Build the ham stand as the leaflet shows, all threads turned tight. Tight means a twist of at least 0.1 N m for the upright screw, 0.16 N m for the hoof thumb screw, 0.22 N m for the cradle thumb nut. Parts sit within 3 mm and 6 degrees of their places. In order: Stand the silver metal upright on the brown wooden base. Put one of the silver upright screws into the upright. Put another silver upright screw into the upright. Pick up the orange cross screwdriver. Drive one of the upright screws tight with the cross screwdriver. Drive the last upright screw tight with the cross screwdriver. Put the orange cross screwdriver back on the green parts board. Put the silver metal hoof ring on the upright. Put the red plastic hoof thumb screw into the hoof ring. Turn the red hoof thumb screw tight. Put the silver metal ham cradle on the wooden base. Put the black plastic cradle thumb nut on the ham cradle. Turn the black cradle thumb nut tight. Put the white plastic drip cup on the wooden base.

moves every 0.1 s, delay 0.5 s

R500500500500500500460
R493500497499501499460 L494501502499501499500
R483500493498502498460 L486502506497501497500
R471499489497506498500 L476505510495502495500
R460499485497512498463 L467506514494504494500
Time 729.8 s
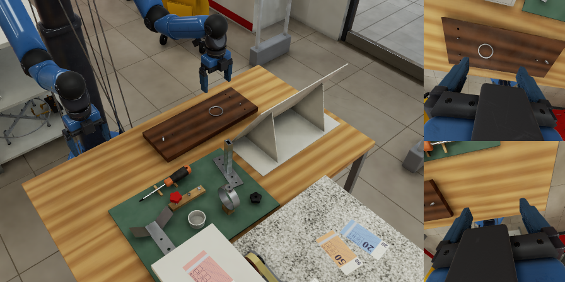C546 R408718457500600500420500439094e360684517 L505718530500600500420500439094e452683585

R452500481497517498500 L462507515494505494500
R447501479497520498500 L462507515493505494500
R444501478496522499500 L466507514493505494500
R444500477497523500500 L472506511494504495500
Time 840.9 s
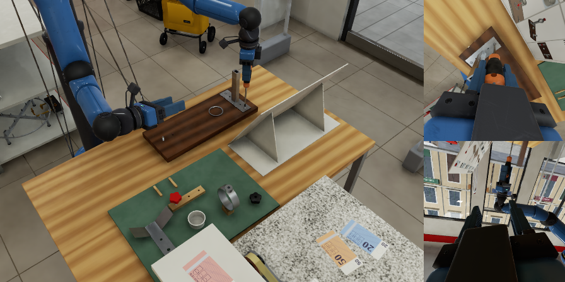C546 R475692476577518561437535569056e393690511 L534720545501600501503501400033e473657597

L499506500500493500500
L499505500500522500500
L499502500500545500500
L499502501500554500500
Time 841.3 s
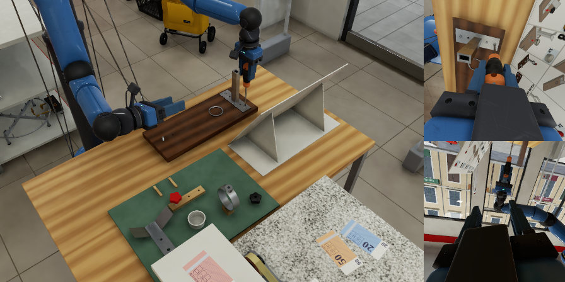C546 R475692476577518561437535569056e393690511 L534720545500600502579501439033e474655596

L499502501500556500500
L500502501500556500500
L500502501500556500500
L500502501500556500500
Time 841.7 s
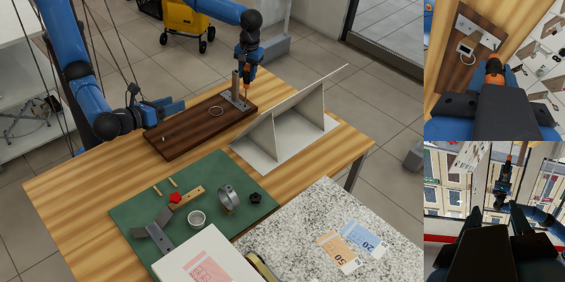C546 R475692476577518561437535569056e393690511 L534722544500600502575501434033e474655596

L500502501500556500500
L500502501500556500500
L500502501500556500500
L500502501500556500500
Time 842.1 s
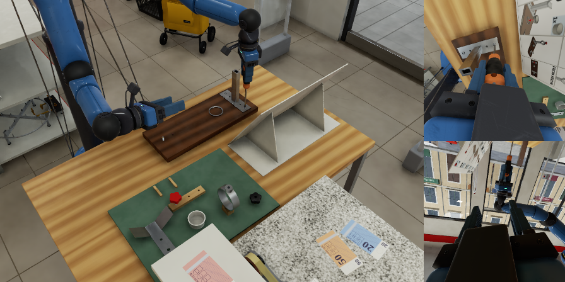C546 R475692476577517561437535569056e393690511 L534722545501600501500501400033e473658597

L500502501500556500500
L500502501500556500500
L500502501500556500500
L501502501500556500500
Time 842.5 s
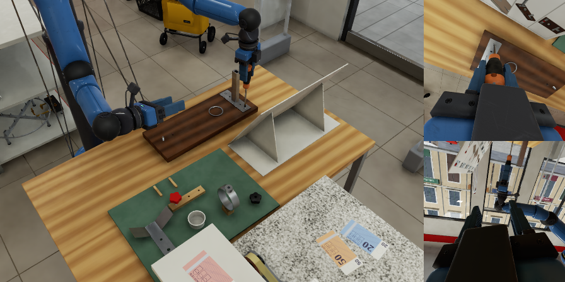C546 R475692476577518561437535569056e393690511 L534722545501600500424501435033e473659598

L501502500500556500500
L501502500500556500500
L501502500500556500500
L501502500500556500500
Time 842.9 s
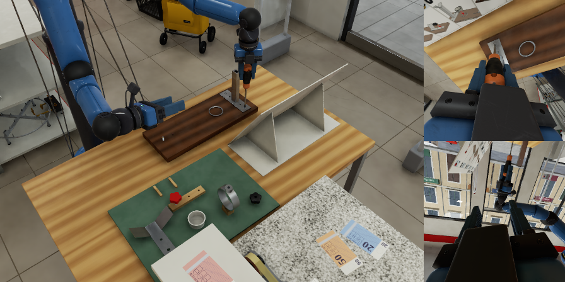C546 R475692476577517561437535569056e393690511 L534722545501600499401501514033e473659598

L500502500500556500500
L500502500500556500500
L500502500500552500500
L500502500500533500500
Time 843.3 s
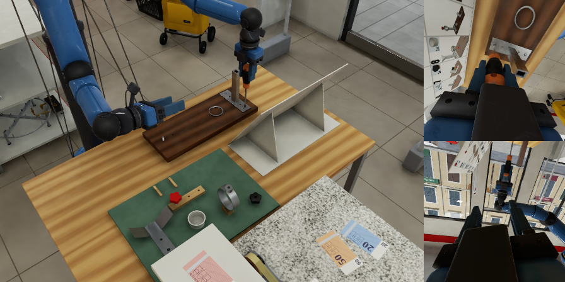C546 R475692476577517561437535569056e393690511 L534722545499600499446501584033e474657597

hold
hold
hold
L500498501
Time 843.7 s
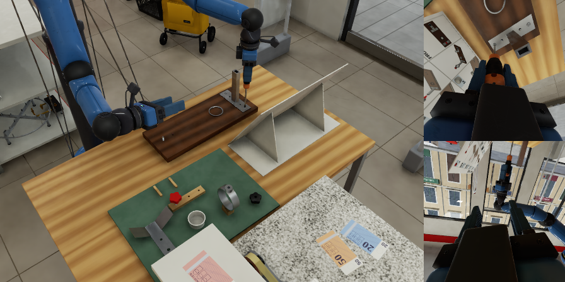C546 R475692476577517561437535569056e393690511 L534722545499600500527500596033e475655597

L500495501500498500500
L500495501500488500500
L500497501500475500500
L499499501500459500500
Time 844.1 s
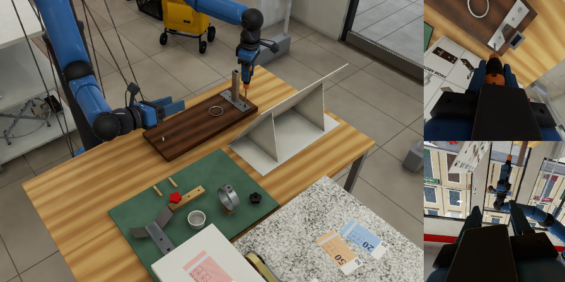C546 R475692476577517561437535569056e393690511 L534722545499600500545500590033e475655597

L499499500500448500500
L499500500500443500500
L499499500500442500500
L499499501500442500500
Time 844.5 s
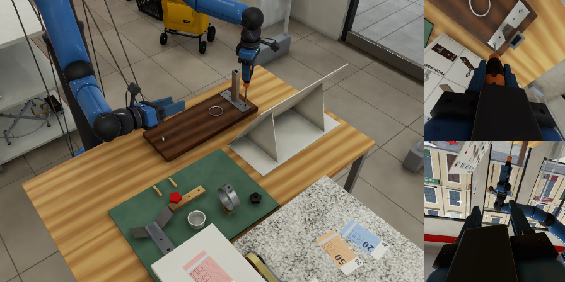C546 R475692476577518561437535569056e393691511 L535720545499600500532500595033e474656597

L499499501500442500500
L499500500500442500500
L499500500500442500500
L499499500500443500500
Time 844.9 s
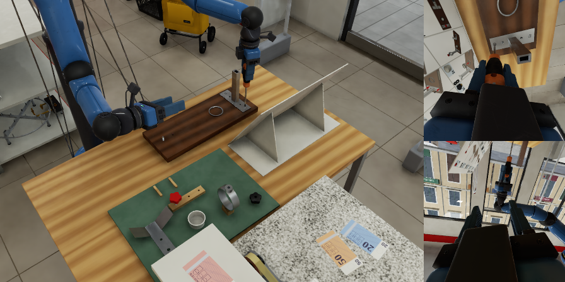C546 R475692476577518561437535569056e393690511 L534720545499600499454500589033e474658598

L499499499500443500500
L499499499500442500500
L500499499500442500500
L500499499500442500500
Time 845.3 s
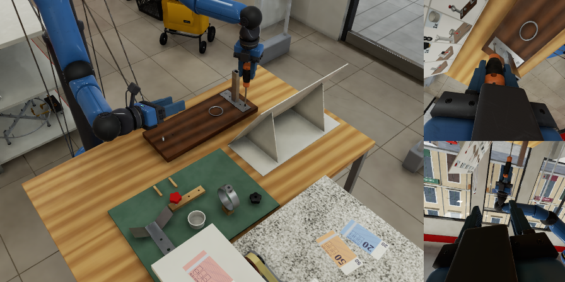C546 R475692476577518561437535569056e393690511 L534720545500600499402501520033e473659598

L500499500500442500500
L500500500500442499500
L500500500500442499500
L500499499500443500500
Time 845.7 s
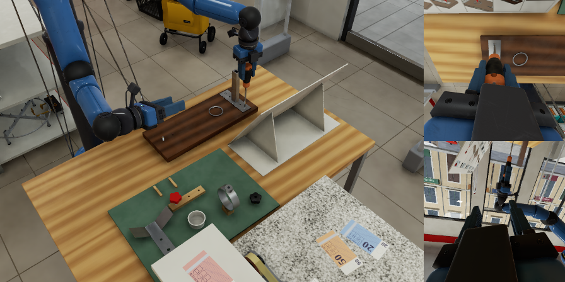C546 R475692476577518561437535569056e393690511 L534720545501600500423501436033e473659598

L500499499499442500500
L501499500499442500500
L501500501500447500500
L500503500500467500500
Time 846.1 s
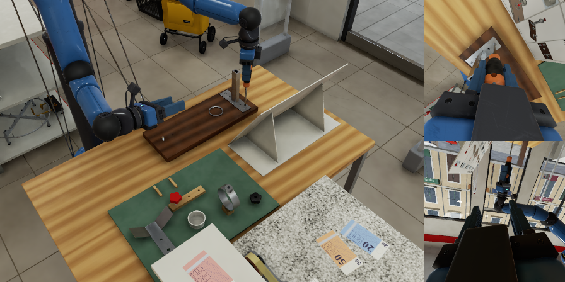C546 R475692476577518561437535569056e393691511 L534720545502600501503501400033e473657597

L499506500500493500500
L499504500500522500500
L499502500500545500500
L499502500500554500500
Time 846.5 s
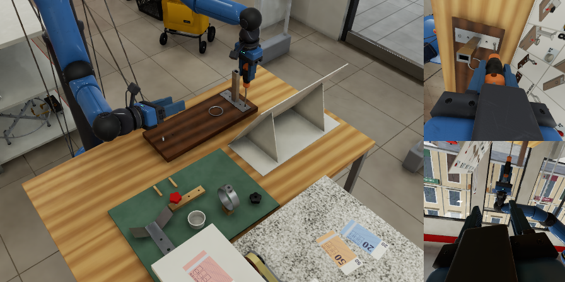C546 R475692476577518561437535569056e393690511 L534720544500600501579501439033e474655596

L500502501500556500500
L500502501500556500500
L500502501500556500500
L500502501500556500500
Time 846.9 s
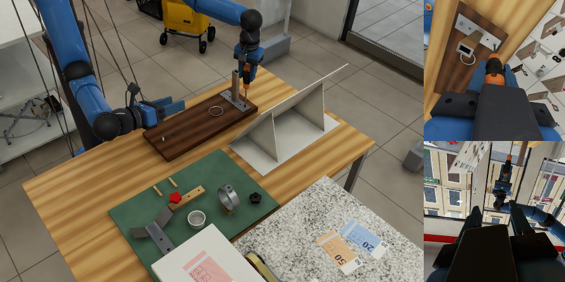C546 R475692476577518561437535569056e393690511 L534722544500600502575501434033e474655596

L500502501500556500500
L500502501500556500500
L500502501500556500500
L500502501500556500500
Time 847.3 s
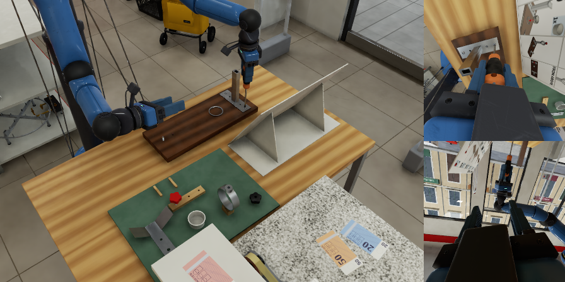C546 R475692476577517561437535569056e393690511 L534722545501600501500501400033e473657597

L500502501500556500500
L500502501500556500500
L500502501500557500500
L501502501500556500500
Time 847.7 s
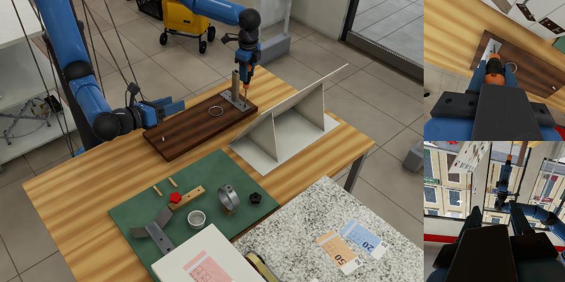C546 R475692476577518561437535569056e393690511 L534722545501600500425501434033e473658598

L501502501500556500500
L501502500500556500500
L501502500500556500500
L501502500500556500500
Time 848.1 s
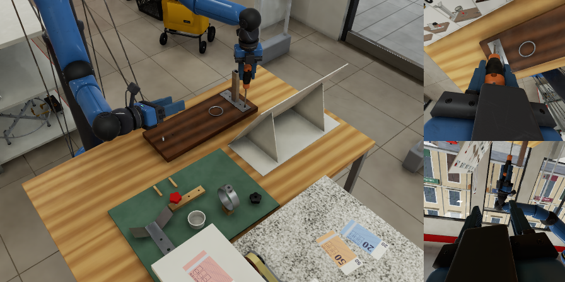C546 R475692476577518561437535569056e393690511 L534722545501600499401501514033e473659598

L500502500500556500500
L500502500500556500500
L500502500500553500500
L500502500500533500500
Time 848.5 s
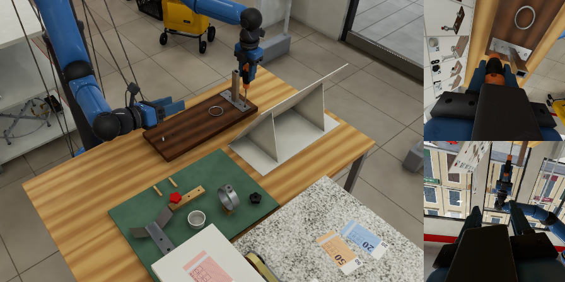C546 R475692476577517561437535569056e393690511 L534722545499600499446501584033e474657597

hold
L500502501500502500500
hold
L500501501
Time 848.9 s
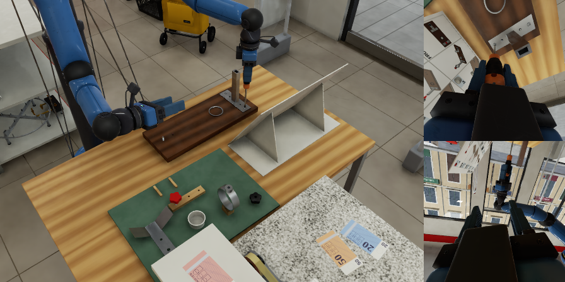C546 R475692476577518561437535569056e393690511 L534722545499600500527500596033e475655597

L500498501
L500495500500498500500
L500495500500488500500
L500497501500475500500
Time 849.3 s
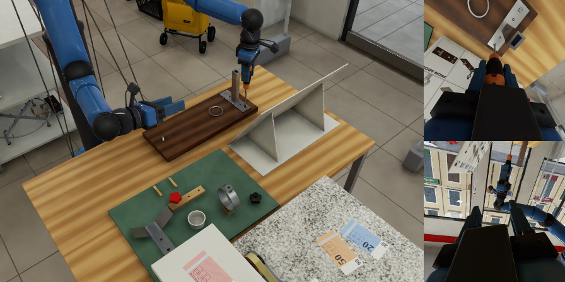C546 R475692476577517561437535569056e393690511 L534722545499600500545500589033e475655597

L499499502500461500500
L499499501500451500500
L499499500500447500500
L500499500500446500500
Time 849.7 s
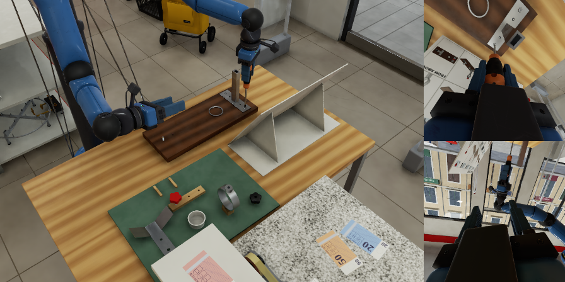C546 R475692476577518561437535569056e393691511 L535721545499600500541500591033e475656597

L499500500500447500500
L499500501500447500500
L499499501500446500500
L499499500500446500500
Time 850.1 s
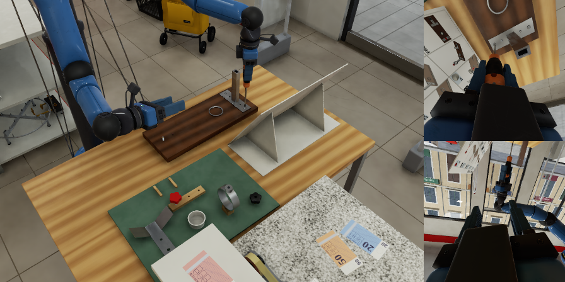C546 R475692476577518561437535569056e393690511 L534721545499600499479501598033e474657598

L499499499500447500500
L499500499500447500500
L499500500500446500500
L499499500500446500500
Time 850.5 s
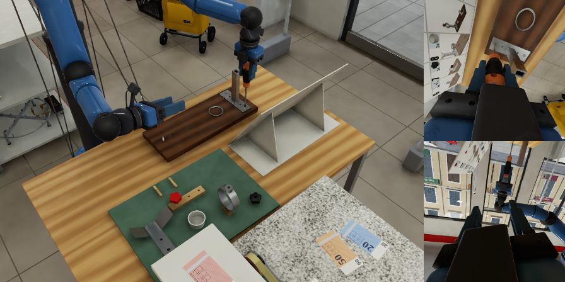C546 R475692476577518561437535569056e393690511 L534721545500600499413501550033e473659598

L500499499500446500500
L500500499500450500500
L500503500500470500500
L500505500500490499500
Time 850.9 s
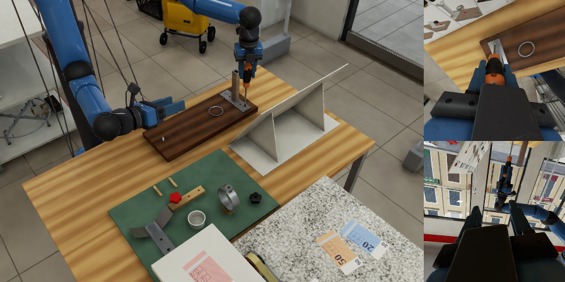C546 R475692476577518561437535569056e393690511 L534721545501600499405501470033e473659598

L499504501
hold
hold
hold
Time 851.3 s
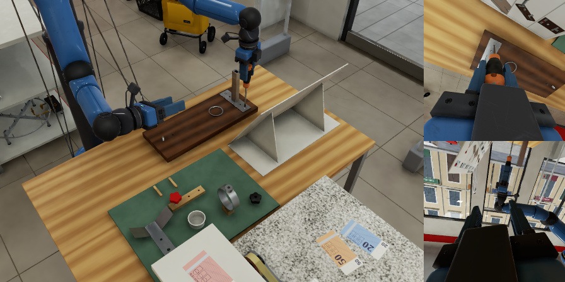C546 R475692476577518561437535569056e393690511 L534721545501600500452501412033e473658597

L501502500500512501500
L500502500500523500500
L500502501500527500500
L500502501500527500500
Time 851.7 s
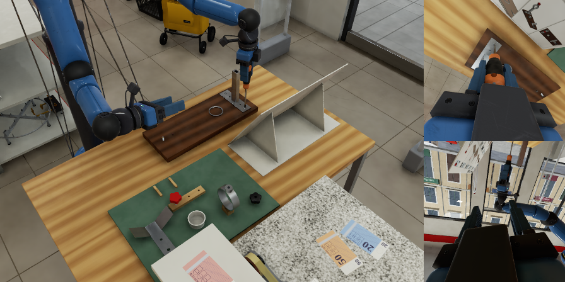C546 R475692476577517561437535569056e393690511 L534722545502600500456501410033e472659597

L500502501500527500500
L500502501500527500500
L500502501500527500500
L500502501500528500500
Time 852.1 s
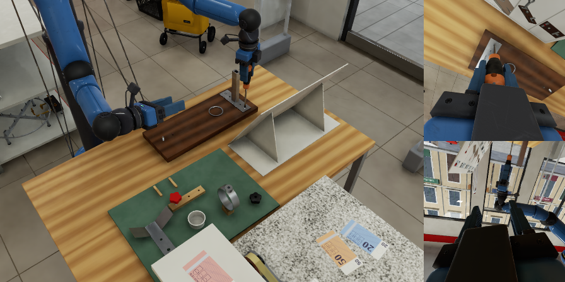C546 R475692476577518561437535569056e393690511 L534722545502600500437501422033e473658597

L500502501500528500500
L500502500500527500500
L500501500500527500500
L500501501500527500500
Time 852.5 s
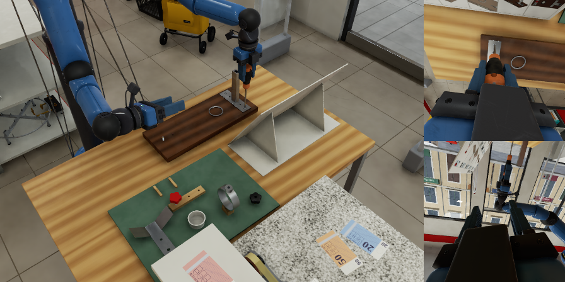C546 R475692476577517561437535569056e393690511 L534722545501600499411501454033e473659598

L500501501500527500500
L500501500500527500500
L501502500500528500500
L501502501500528500500
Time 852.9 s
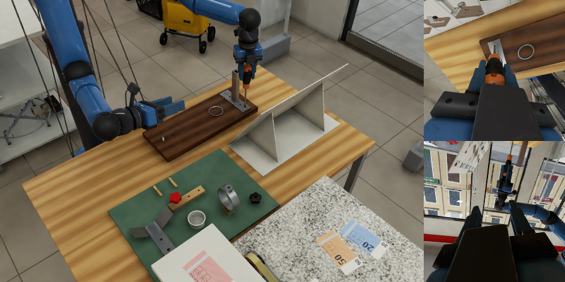C546 R475692476577517561437535569056e393690511 L534722545501600499400501493033e473659598

L500502501500528500500
L500502500500527500500
L500500500500491500500
L500500500
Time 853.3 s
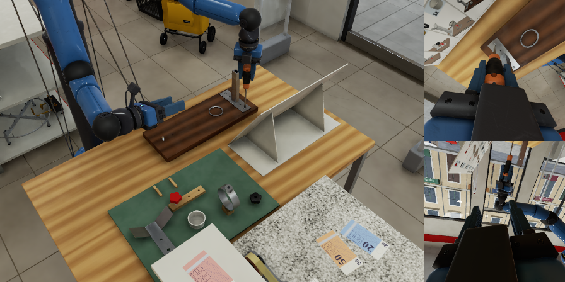C546 R475692476577518561437535569056e393690511 L534722545501600499406501533033e473658598

hold
hold
hold
L500500500500507500500
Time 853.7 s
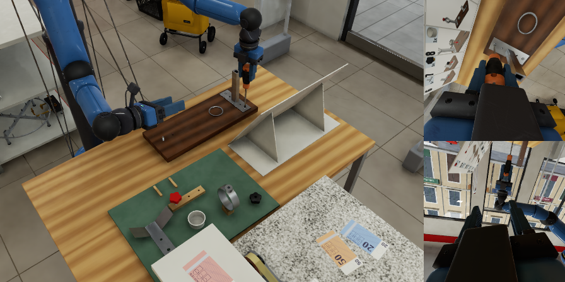C546 R475692476577518561437535569056e393691511 L534722545500600499421501561033e473658598

L500500500500514500500
L500500501500516500500
L500500501500515500500
L500500500500509500500
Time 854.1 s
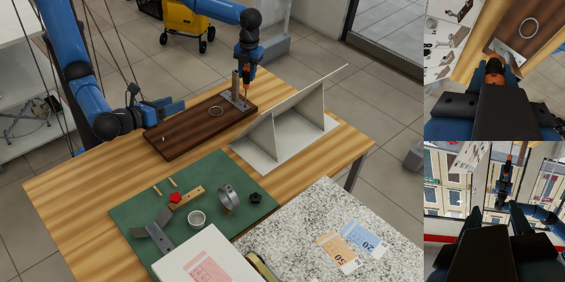C546 R475692476577518561437535569056e393691511 L534722545500600499413501549033e473658598

L500500500
hold
hold
R500504509496506502500 L500500500500499500500
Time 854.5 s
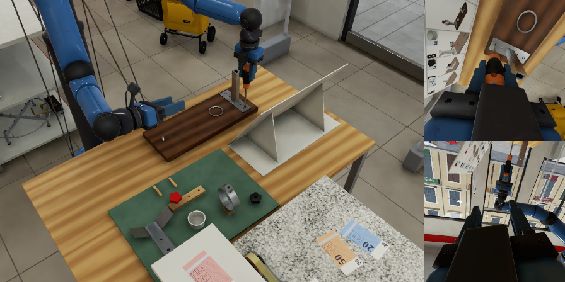C546 R475692476577518561437535569056e393690511 L534722545500600498425501566033e474658598

R501507518492513503500 L500499500500497500500
R500508522490518504500 L499492500
R500508522489521505500 L496484500499497501500
R499508522488522504500 L486479496501489506500
R498508521487522504500 L475480492503480511500
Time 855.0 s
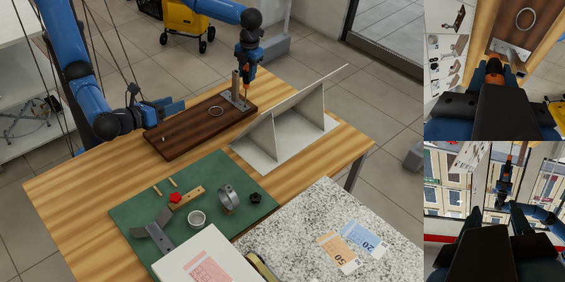C546 R475692476578518560438535570056e392692514 L534722545500600499426501567033e474658598

R498508519487522505500 L467485490503473514500
R498508519488521505500 L464492491504469517500
R497508519488521505500 L464496492504468518500
R497507519488520505500 L465497491504468518500
